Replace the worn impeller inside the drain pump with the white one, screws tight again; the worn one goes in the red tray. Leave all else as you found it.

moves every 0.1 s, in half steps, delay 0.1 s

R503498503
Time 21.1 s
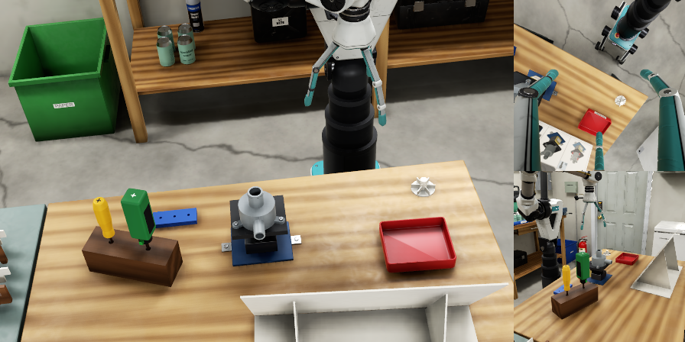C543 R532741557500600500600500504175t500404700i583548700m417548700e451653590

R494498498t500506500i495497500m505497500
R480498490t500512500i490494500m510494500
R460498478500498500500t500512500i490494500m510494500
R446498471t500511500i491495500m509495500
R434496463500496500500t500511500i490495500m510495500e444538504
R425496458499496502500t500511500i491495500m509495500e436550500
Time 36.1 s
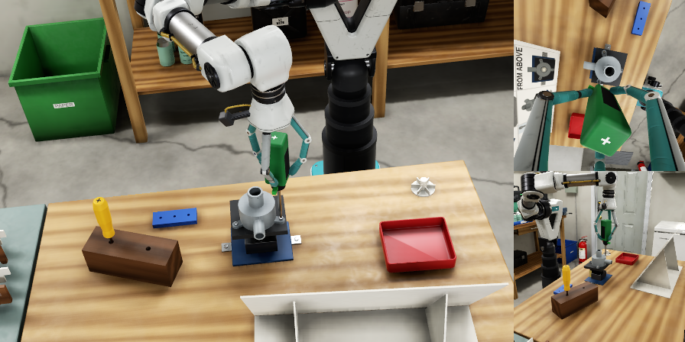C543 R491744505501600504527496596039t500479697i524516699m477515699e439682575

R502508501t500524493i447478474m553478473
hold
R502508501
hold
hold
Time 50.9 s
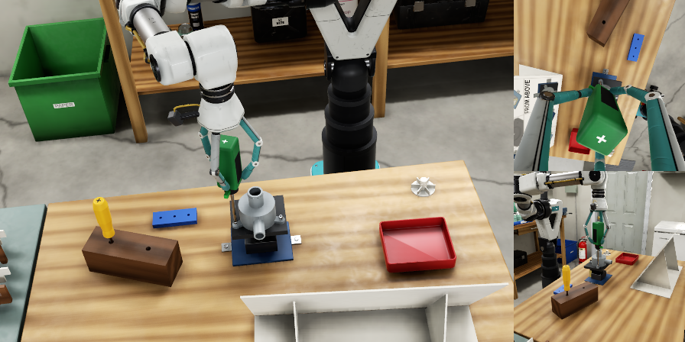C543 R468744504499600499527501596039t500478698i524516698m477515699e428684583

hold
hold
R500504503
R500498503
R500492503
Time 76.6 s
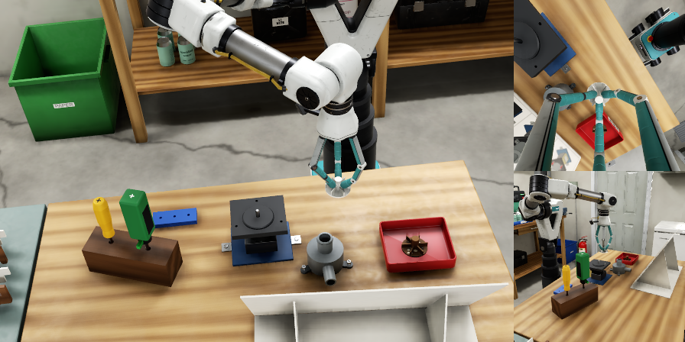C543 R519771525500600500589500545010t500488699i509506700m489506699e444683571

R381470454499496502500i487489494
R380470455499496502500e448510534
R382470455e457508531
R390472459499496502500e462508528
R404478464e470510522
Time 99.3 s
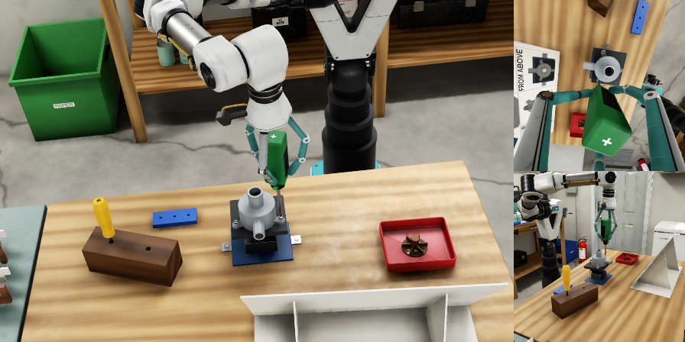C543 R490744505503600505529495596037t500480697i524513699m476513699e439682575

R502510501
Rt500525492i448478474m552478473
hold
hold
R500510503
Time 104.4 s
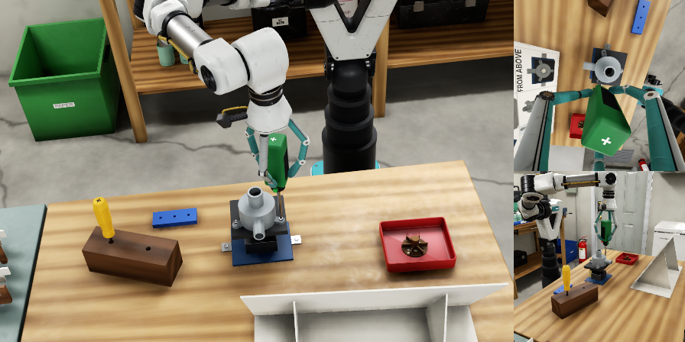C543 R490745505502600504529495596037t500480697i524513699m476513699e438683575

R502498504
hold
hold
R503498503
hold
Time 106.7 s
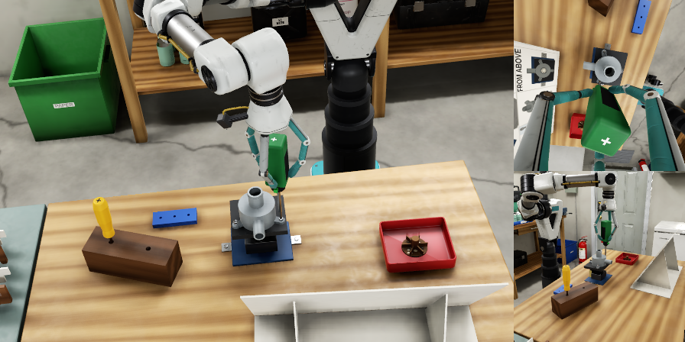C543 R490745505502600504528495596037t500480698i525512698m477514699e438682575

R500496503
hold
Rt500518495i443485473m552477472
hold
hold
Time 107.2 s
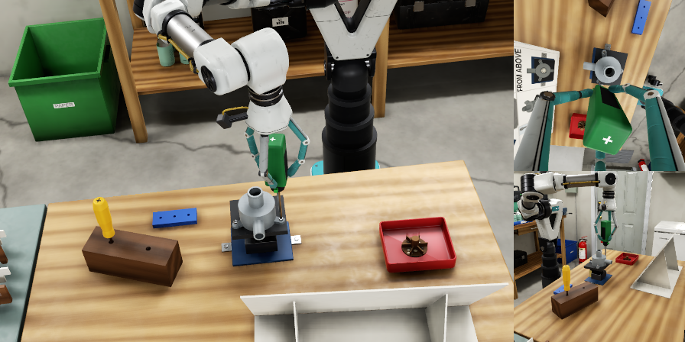C543 R490745505502600504528495596037t500480698i526512699m478516699e438682575

R503496503502492501500
R503494503502484501500
R506492502502476501500
R506492502501474498500
R505490504501472498500
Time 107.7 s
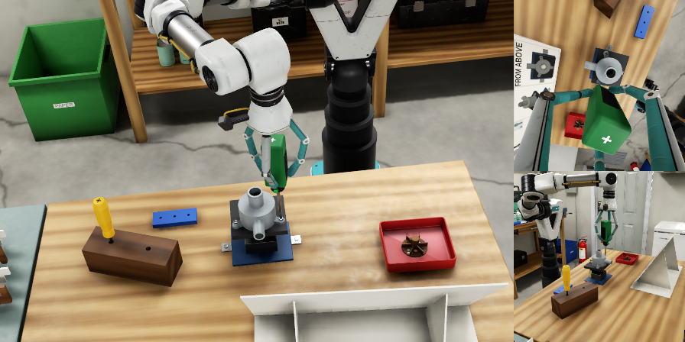C543 R490745505501600505519495598037t500480698i525513699m477514699e439682575

R505490504500472500500
R505490504502476501500
R503488503502480501500
R503484503
R503478505
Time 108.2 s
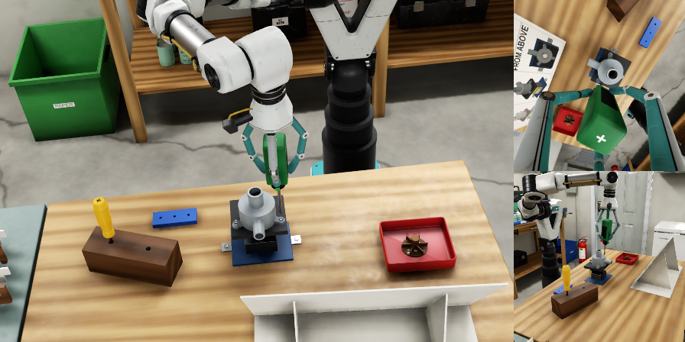C543 R491744505501600506502494600037t500480698i523515698m476512699e440682574

R508474515500502500500i445481472m554482472
R513472530500508500500
R509478550500516500500
R499484565500522500500i446482473m555482472
R479490572500524500500
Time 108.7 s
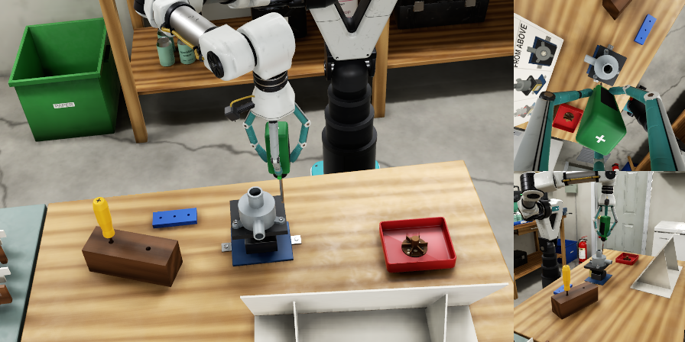C543 R492740510501600506506494600037t500480698i523514698m476512699e439680576

R462494568500524500500e439502551
R445498553500524500500e441508549
R439498539501524498500e446510546
R446498522501522498500
R460500510502516501500i447481473m556483472
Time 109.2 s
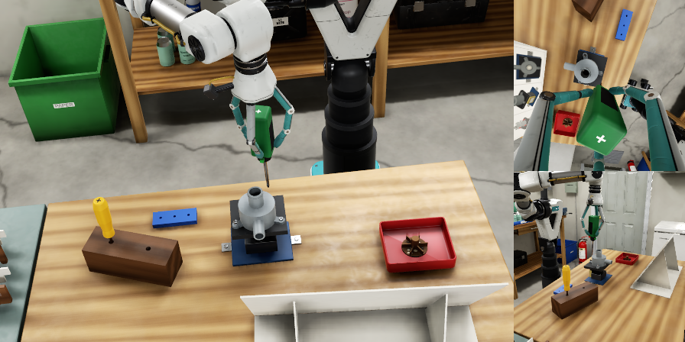C543 R482739521502600505523495597037t500480698i523515698m476512699e427681586

R479500503502510501500
R493498502
hold
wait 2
R500498503496500502500
R500500503490500502500
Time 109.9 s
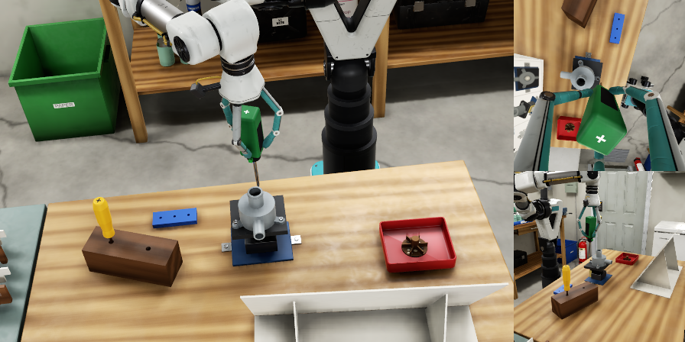C543 R478740522502600506529494596037t500480698i524514698m476513699e424682588

R500502503486500504500
R500502503486500504500
R500506503
R499508502
R500512503
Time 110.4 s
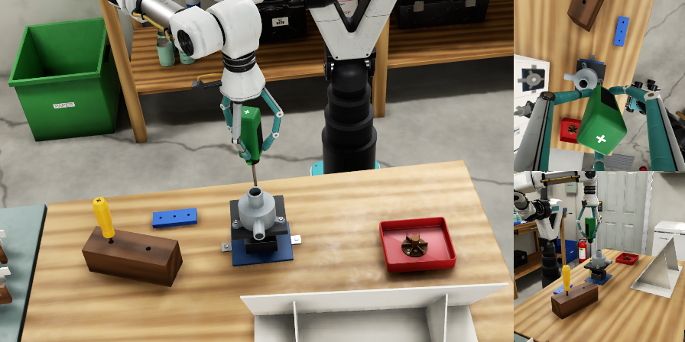C543 R478741521500600498529502596037t500480698i524514698m476513699e422682591

R502512501
R503508503
hold
Rt500518494i447480474m556484472
hold
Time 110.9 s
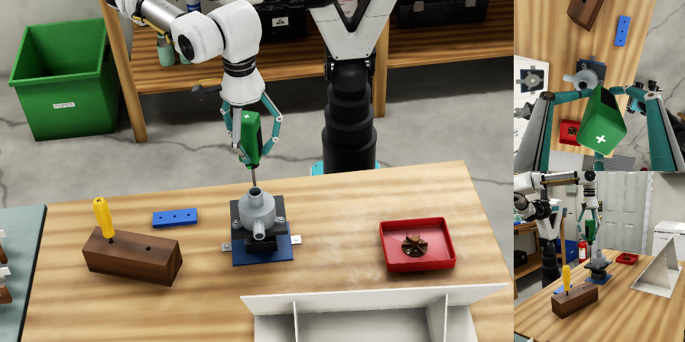C543 R477743521500600498529502596037t500480698i524514698m476513699e421683591

hold
R502504501
R503510503
hold
R500510503
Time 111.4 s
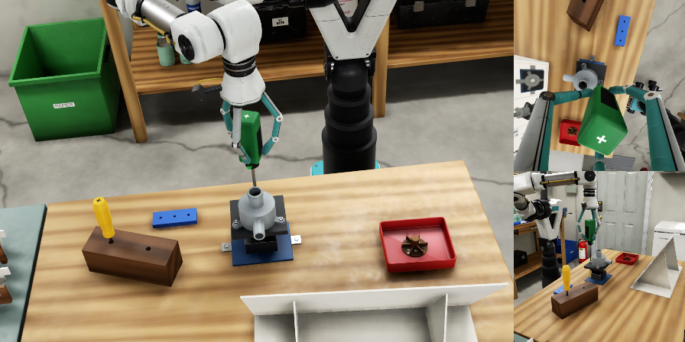C543 R478744521500600498529502596037t500480698i524514698m477514698e421683591

hold
Rt500517495i446483474m554482473
R502510501
R502510501
hold
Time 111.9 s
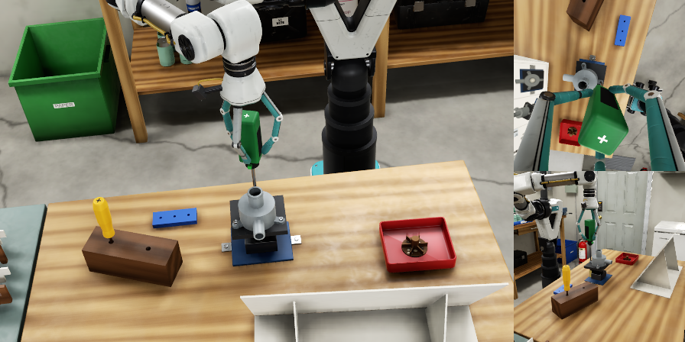C543 R478744521500600498529502596037t500480698i525513698m478515698e421683591

hold
R499510502i444484474m553481473
hold
R500510503
hold
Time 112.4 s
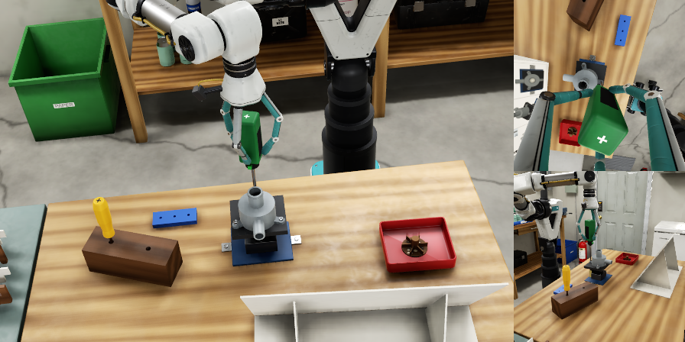C543 R478744521500600498529502596037t500480698i525513698m477515698e421684591

R502510501
hold
hold
R500510503i444485474m553480473
R500510503
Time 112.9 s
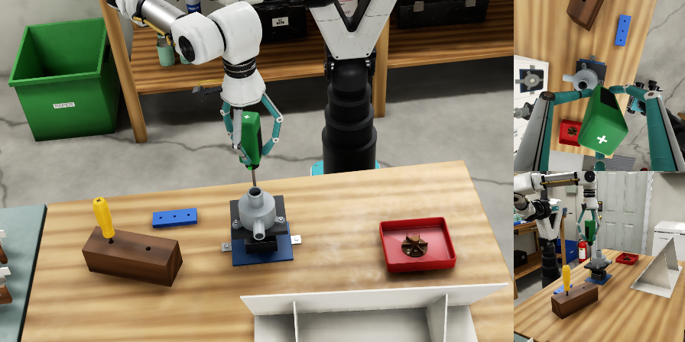C543 R478744521500600498529502596037t500480698i525513698m477515698e421684590

hold
hold
R502510501
hold
R500510503
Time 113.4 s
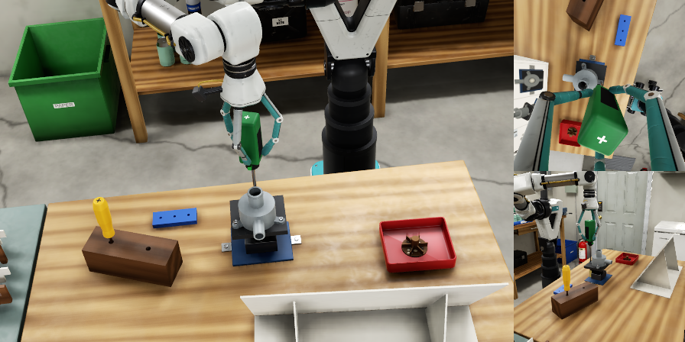C543 R478744521500600498529502596037t500480698i525514698m477514698e421684590

hold
R500508503
R502506501
hold
hold
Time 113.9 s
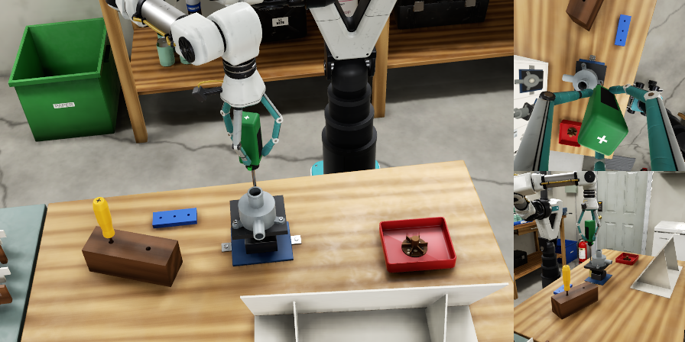C543 R478745521500600498529502596037t500480698i525514698m477514698e421684590

hold
hold
hold
hold
R500504503
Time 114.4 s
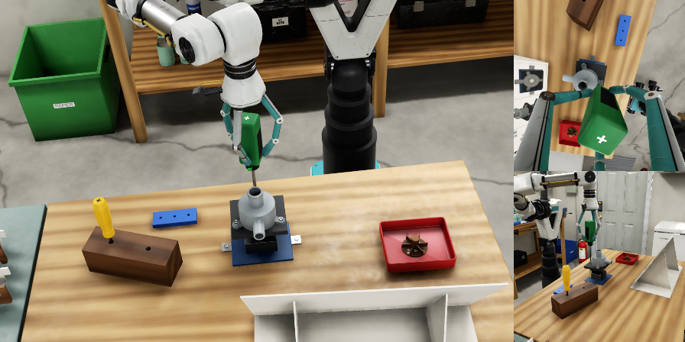C543 R478745521500600498529502596037t500480698i525514698m477514698e421684590

R500502503
R500500503
hold
R503498503
hold
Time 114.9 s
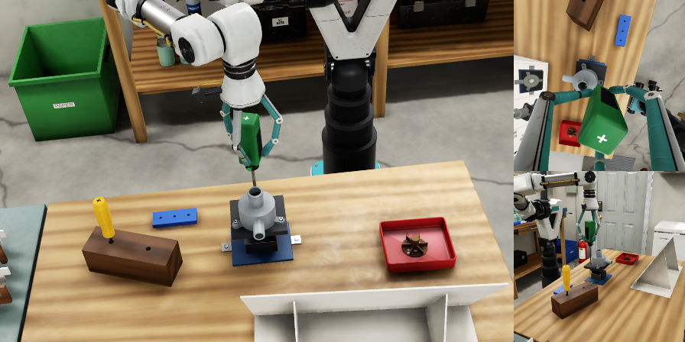C543 R477745521500600498529502596037t500480698i525514698m477514698e421684590

hold
hold
R502502504
R502506504
R502502501
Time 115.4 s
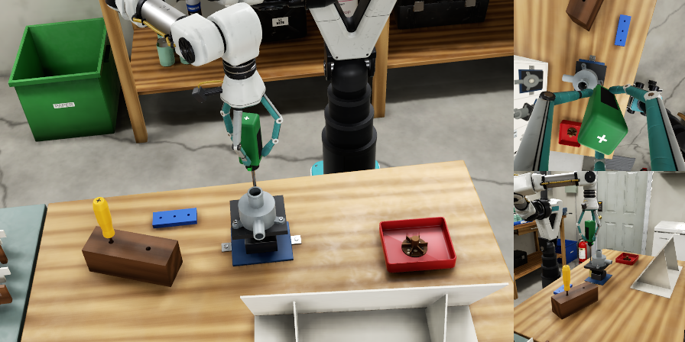C543 R477745521500600498529502596037t500480698i525514698m477514698e421684590

R502498501
hold
hold
hold
hold
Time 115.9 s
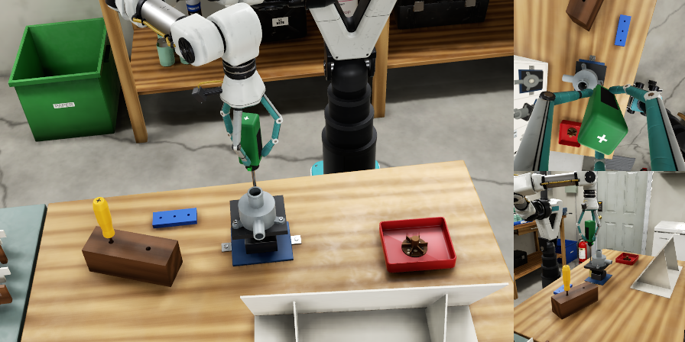C543 R477745521500600498529502596037t500480698i525514698m477514698e421684590

R503502503
R503506503
hold
hold
R502502501
R502498501
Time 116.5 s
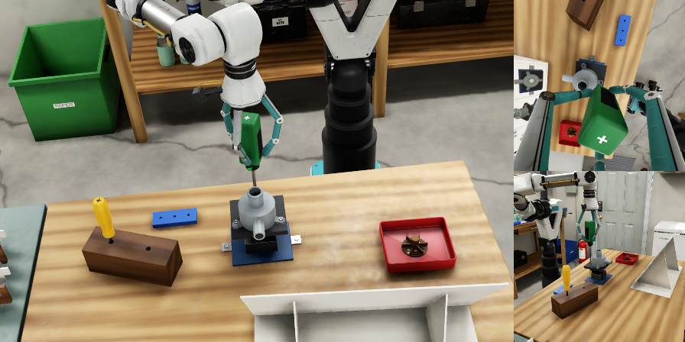C543 R478745521500600498529502596037t500480698i525514698m477514698e421684590

hold
hold
hold
hold
R502504501
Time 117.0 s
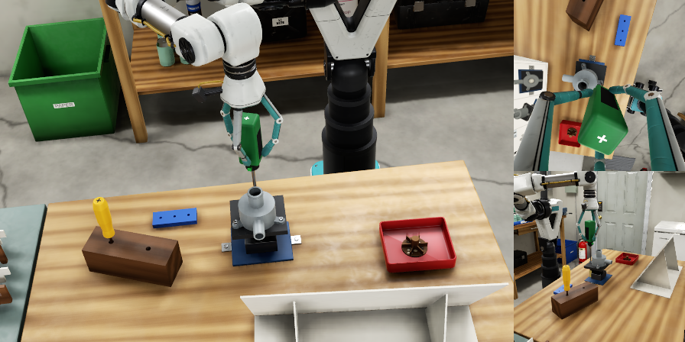C543 R477745521500600498529502596037t500480698i525514698m477514698e421684590

R502506501
R503504503
R500498503
hold
R502498501
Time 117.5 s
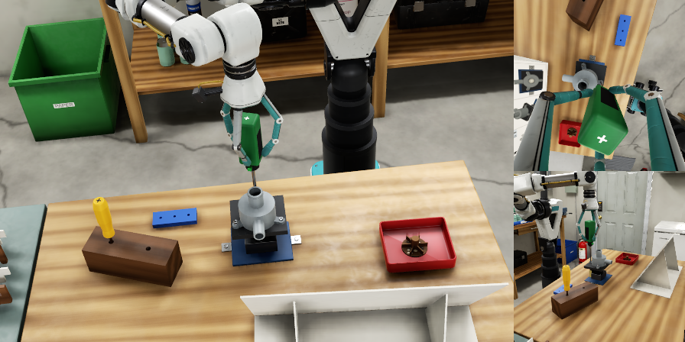C543 R477745521500600498529502596037t500480698i525514698m477514698e421684590

R503498503
hold
hold
R503504503
R503506503
R502504501
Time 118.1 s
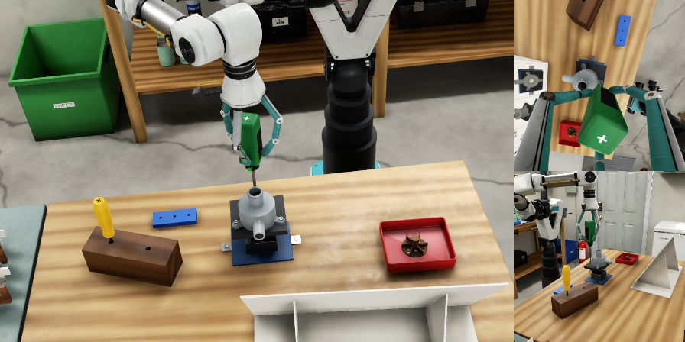C543 R477745521500600498529502596037t500480698i525514698m477514698e421684590

R502498501
hold
hold
hold
hold
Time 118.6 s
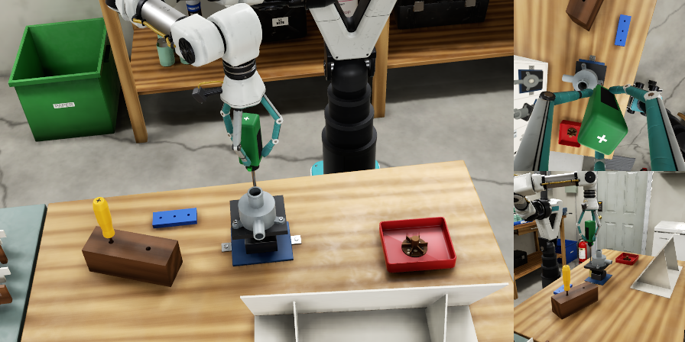C543 R477745521500600498529502596037t500480698i525514698m477514698e421684590

hold
R502504504
R502508504
R503504503
R502498501e499496504
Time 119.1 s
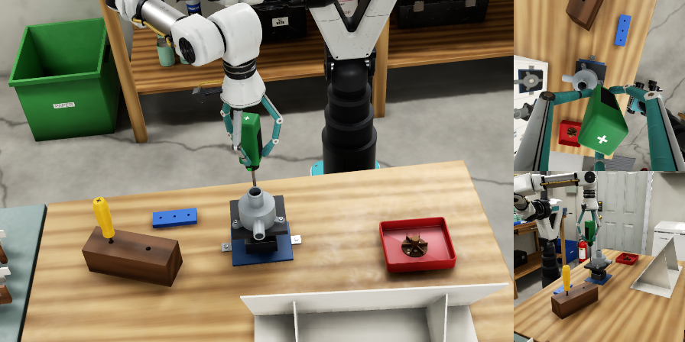C543 R477745521500600498529502596037t500480698i525514698m477514698e421684590

hold
hold
hold
hold
hold
